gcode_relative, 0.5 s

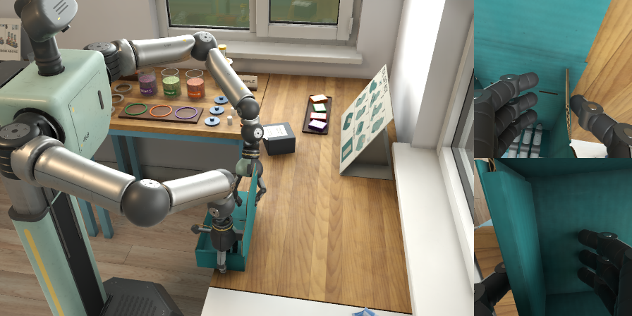R 508 -88 819, 0 3 -100, -1 100 3, 53, tips 0 -36 145, 23 34 147, 0 35 146, -23 34 146. L 537 152 849, -2 -49 -87, 99 9 -7, 33, tips 0 27 145, 23 -24 147, 0 -24 147, -23 -24 147. Base. Camera 742 -1016 1913, -16 79 -60, 98 17 -3

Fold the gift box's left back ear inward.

T1 G91 G1 X-0.2 Y0.4 Z0.2 A0.0 B0.0 C0.0 S59.5
T2 G91 G1 X-43.6 Y-54.6 Z2.8 A7.3 B0.1 C14.1 S32.2
T2 M100 (thumb) 0.0 -1.1 -0.1
